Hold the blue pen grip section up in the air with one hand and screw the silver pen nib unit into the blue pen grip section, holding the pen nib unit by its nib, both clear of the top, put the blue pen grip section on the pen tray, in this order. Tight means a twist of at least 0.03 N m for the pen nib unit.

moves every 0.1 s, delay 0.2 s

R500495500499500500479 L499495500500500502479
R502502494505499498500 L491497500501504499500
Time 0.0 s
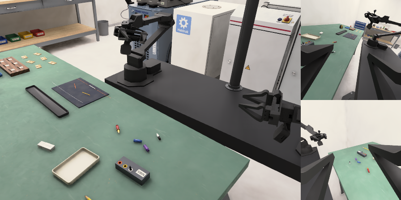C532 R486578489528508404409472471066 L573599408411510544544503590066

R505512486515496494500 L478502502502510495500
R511526474528494491500 L461506502503515489500
R514537464540493490500 L447509501502519484500
R516545457545495494500 L438512500500519480500
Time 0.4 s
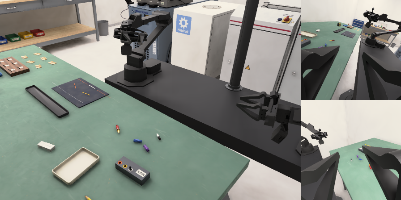C532 R487583485531520407408483465045 L569601409415514551551497586045

R516549453546497499500 L434514500498519478500
R515550451542500506500 L432514502495516478500
R514550450538501511500 L431514503492513478500
R513549449531501516500 L431513503489510479500
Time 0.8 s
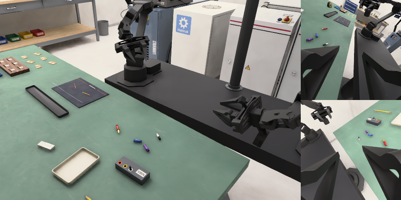C532 R492600473538561430409512461045 L550607409433533566564480575045

R512549449525501520500 L430513503487507479500
R511543452518501520500 L430513502485503480500
R510533459511500517500 L430513501483499482500
R507520470504499512500 L430513500480495484500
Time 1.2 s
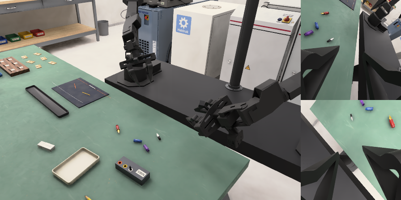C532 R496617459523586455406509468045 L529614409450556566562470572045

R504507480500499507500 L430515501478490486500
L431518501475484489500
L434522501472478493500
L444520501473475498500
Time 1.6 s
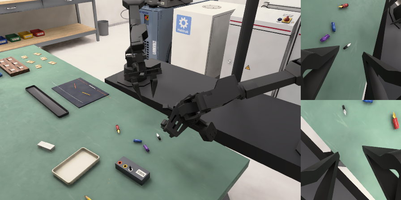C532 R497624453514591461406500467045 L508622408458578547547474584045

R503492494 L458515501477477503500
L472505501483484506500
L483495499490491507500
hold
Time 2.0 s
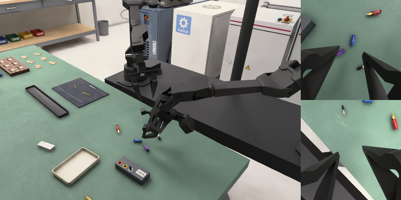C532 R497624452514591461406500467045 L495632409454588515522495597045

hold
L495487500499499504481
L494492504
L492498509500500504500
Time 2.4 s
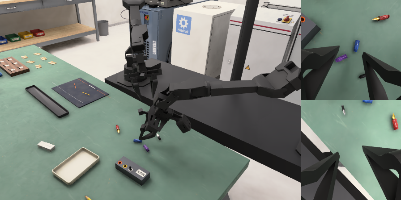C532 R497624452514591461406500467045 L493633408452587509519500598033

L489507514
L487512518500502504500
L486509517
L487504513
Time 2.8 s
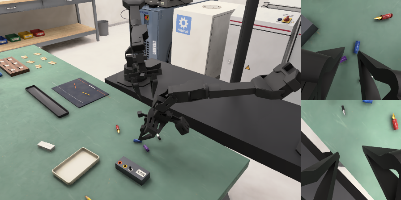C532 R497624452514591461406500467045 L492638410452587509519500598026

L489497508
hold
hold
hold
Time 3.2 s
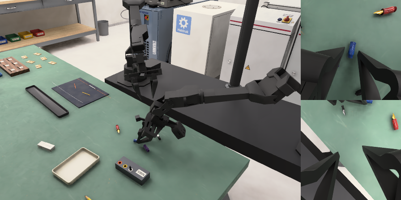C532 R497624452514591461406500467045 L490643412452587509520501598026

L494488502
L494491501501500503494
L495493501
L495493501
hold
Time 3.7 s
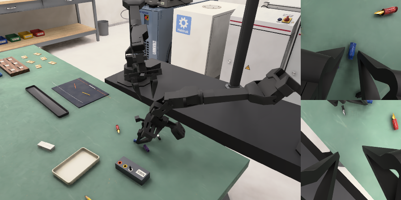C532 R497624452514591461406500467045 L490644412451587510520500598020

L495492500500500503493
hold
L495492499500500503495
hold
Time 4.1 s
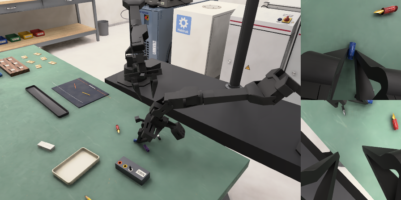C532 R497624452514591461406500467045 L489644413451587510520500598013

hold
hold
L497478499503501501496
L498463500507503500504
L502442501520509499500
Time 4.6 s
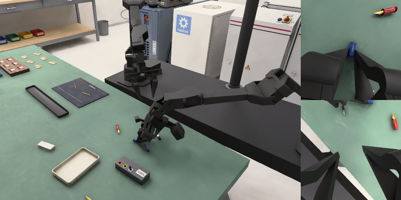C532 R497624452514591461406500467045 L489644413451587510520500598011

L505424501532514501500
L511414499541517505500
R503493493 L516409497544516511500
R505493482 L519403501544513518500
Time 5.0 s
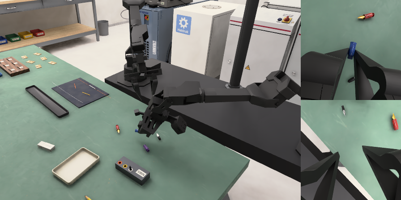C532 R497624452514591461406500467045 L492630415459582539533473591011

R509493469 L522392506543509525500
R513490453 L524391509541505530500
R516489443 L524396507539500533500
R518494439 L520409503534496531500
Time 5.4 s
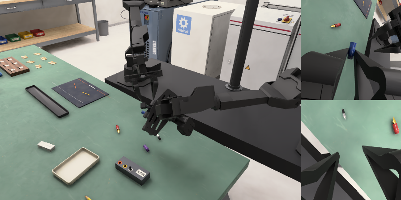C532 R499624446514591461405500467045 L499608416455547576552445565011

R518503440498500500500 L516424499527494526500
R515510452 L511444498517495518500
R511513467 L507459498509496511500
R507508480
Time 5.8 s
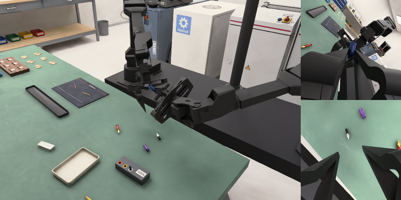C532 R503627429513591461405500468045 L503590417445509583565443550011

hold
L504475498
hold
R504491493497500499477 L504476498
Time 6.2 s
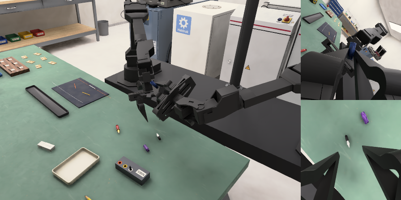C532 R504631426513591462405500467045 L503588417443506582565442549011

R506497492497499499500
R509505489496498499500
R512515487496497499500
R514521485496495499500
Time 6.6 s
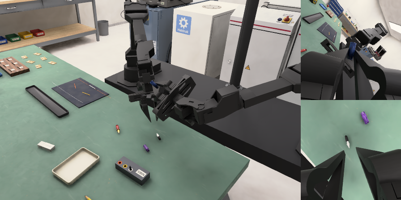C532 R504633425513591461405500467022 L504588417443506582565442549011

R513520487
R511515488496497499500
R508505489496498499500
hold
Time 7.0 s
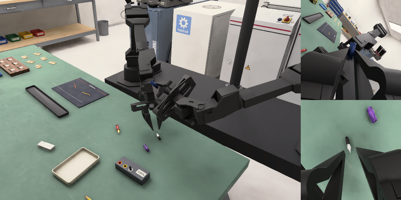C532 R507642422515591461407500464022 L504588417443506582565442549011

hold
hold
R506493492
R507495492497498499495
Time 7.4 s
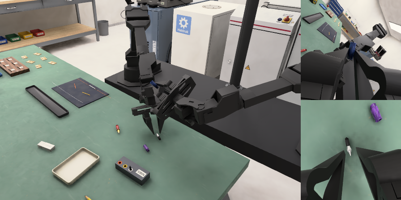C532 R507644422515591461407500464022 L504588417443506582565442549011

R508496492
R507496492
hold
R506493493
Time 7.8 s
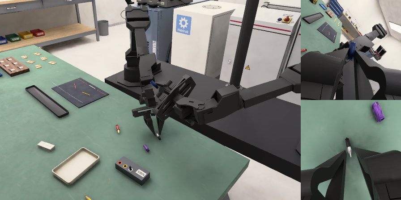C532 R508645421516591461407500463017 L504588417443506582565442549011

R505493493497499499493
hold
R505492494497499499497
hold
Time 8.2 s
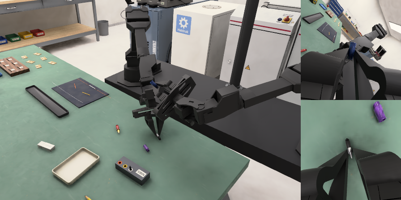C532 R508646421516591461407500463010 L504588417443506582565442549011

R505492495498499500497
hold
hold
R505479496497498501500
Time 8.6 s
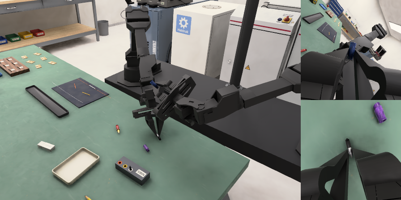C532 R508646421516590461407500462008 L504588417443506582565442549011

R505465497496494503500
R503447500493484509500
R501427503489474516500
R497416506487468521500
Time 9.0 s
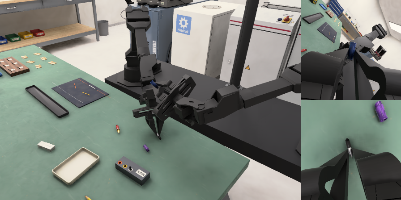C532 R508643422515592463410497457008 L504588417443506582565442549011

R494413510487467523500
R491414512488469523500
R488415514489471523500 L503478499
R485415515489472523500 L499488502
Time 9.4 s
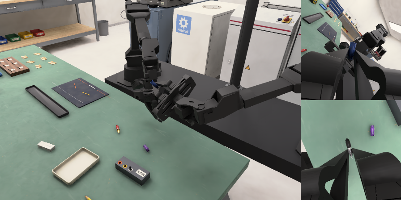C532 R506623426507591459434473430008 L504588417443506582565442549011

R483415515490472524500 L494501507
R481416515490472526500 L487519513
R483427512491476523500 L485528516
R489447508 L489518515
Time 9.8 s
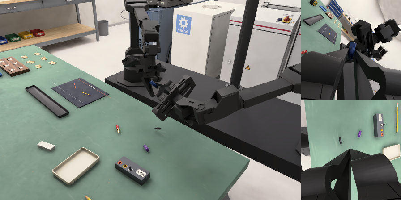C532 R500603431497589454468455416000 L502591417442505581566444550011

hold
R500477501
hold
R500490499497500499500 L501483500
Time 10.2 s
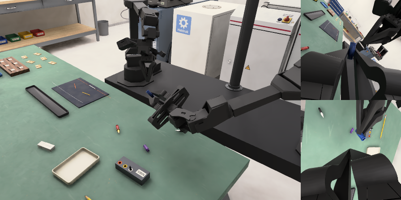C532 R497594433491587451485450414000 L500599421443505582565443549011

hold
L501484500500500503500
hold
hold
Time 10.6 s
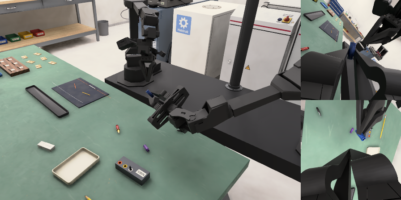C532 R497594433492587451485450415000 L500599421443505582566443549011

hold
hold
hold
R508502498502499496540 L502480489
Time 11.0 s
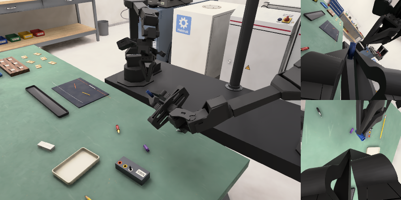C532 R497594433492587451485450415000 L500599421443505582566443550011

R517515496507498491540 L503475476501500503500
R528531494512497486530 L504470459
R536540491515496482500 L504465445
R540545489516497479500 L504466446
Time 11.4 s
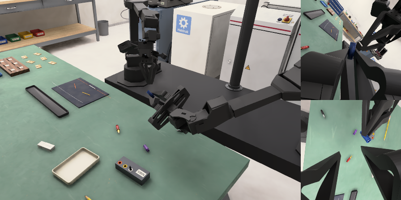C532 R502600433498591458483458411045 L501598417444505583565442548011

R541547488516497477500 L503471456499499504500
R540548487516499475500 L502478474
R536547488515500475500 L501483489
R528540489512501478500
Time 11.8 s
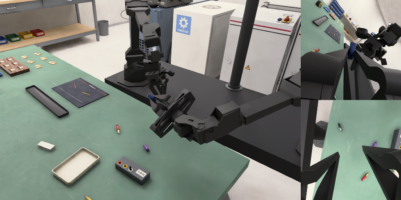C532 R514617431521595477480481404045 L502592402442505582565443549011

R520530490508501483500
R512514491503501489500
R506502492500501493500
hold
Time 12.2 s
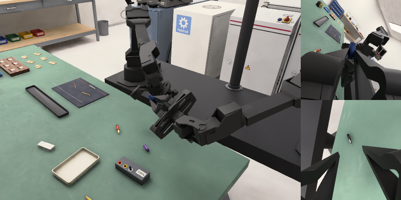C532 R522631429538592490477499403045 L502592402443505582566443549011

hold
R503498492497498499493
R506505491497496499500
R511514491497493499493
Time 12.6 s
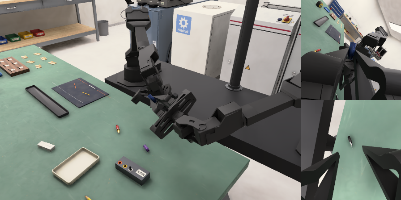C532 R523633429541591491478500403038 L502592402443505582566443549011

R515519491497491498500
R517518492497491498493
R515513493497492498500
R511504493
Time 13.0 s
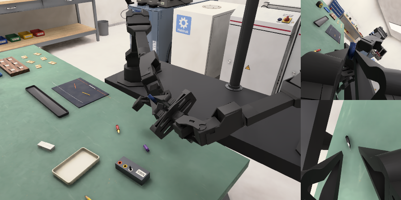C532 R525641428542591494485500401024 L502592402443505582566443549011

hold
R505493494
hold
R505492495497499499497
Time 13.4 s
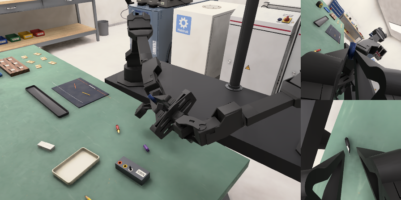C532 R526644427542591496489500401024 L502592402443505582566443549011

R505496496
R506501498498498500495
R507502499
R507502500499498500500
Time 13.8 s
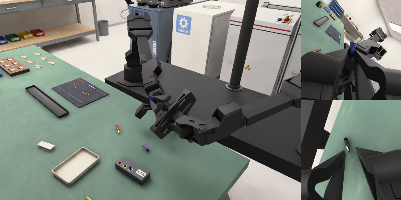C532 R527645427542591495489500401017 L502592402443505582566443549011

R507500500
R505499500
R505498500499499500494
hold
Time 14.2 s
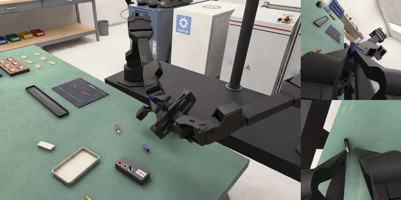C532 R527646427542591496490500401016 L502592402443505582566443549011

R505498501500498500497
hold
R505498501500498500497
hold
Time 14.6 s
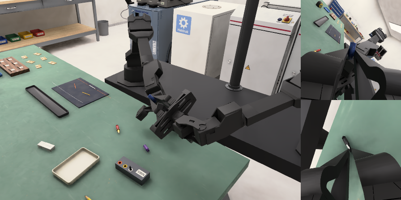C532 R527646427542591495490500401006 L502592402443505582566443549011

hold
hold
R505493498498499499522
R502489495497500499500
R502488495
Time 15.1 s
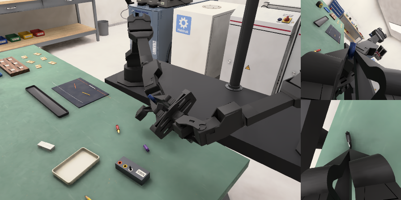C532 R527646427542591496490500401000 L502592402443505582566443549011

hold
R504487493
R507485492
R509485491
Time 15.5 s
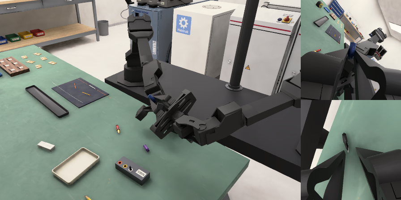C532 R527646427542591496490501401022 L502592402443505582566443549011

R510485492
hold
R507489495498500499500
hold
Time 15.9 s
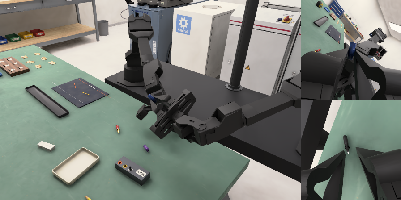C532 R528645426542591495489500401022 L502592402443505582566443549011

hold
R506492498500501500500
R507494500501503500500
R508495501501503500500
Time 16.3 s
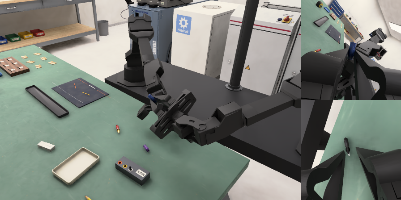C532 R529645426542591496489500401022 L502592402443505582566443549011

R508495501501502500500
hold
R504495500
hold
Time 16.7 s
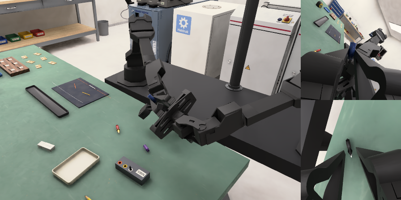C532 R530646427541591497486503401022 L502592402443505582566443549011

hold
R503494497498500500495
R502495497
R502496496498500499500
R502497496
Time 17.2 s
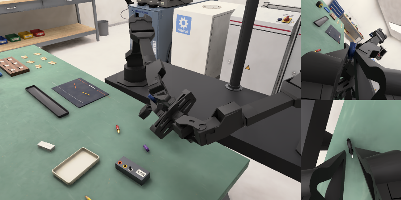C532 R530646427541591498486503401017 L502592402443505582566443549011

hold
hold
hold
R502495497498500499494
hold
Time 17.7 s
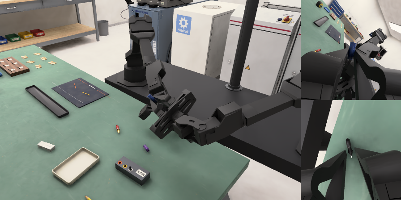C532 R530646427541591497486504401017 L502592402443505582566443549011

R502495497498500499496
R502495498498500499497
R502494498499500499497
hold
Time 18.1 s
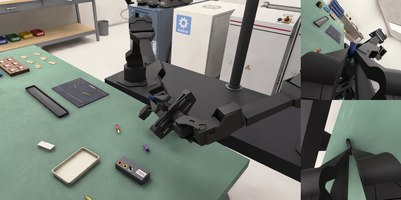C532 R530646427541591497486503401006 L502592402443505582566443549011

hold
R501494498499500500504
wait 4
R501486498
R501478498
R501470498
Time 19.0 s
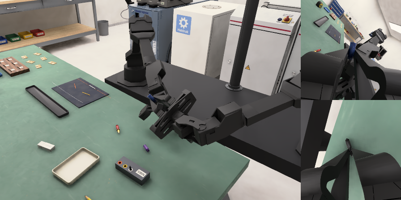C532 R530646427541591497486503401005 L502592402443505582566443549011

R501462496
R502462494
R502466493494500498500
hold
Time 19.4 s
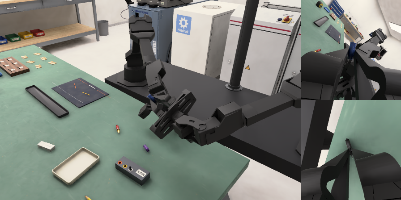C532 R529644429540592501486507401005 L502592402443505582566443549011

R502476493
R502475494
R502464494494500500500
R501449496492499503500 L500489501
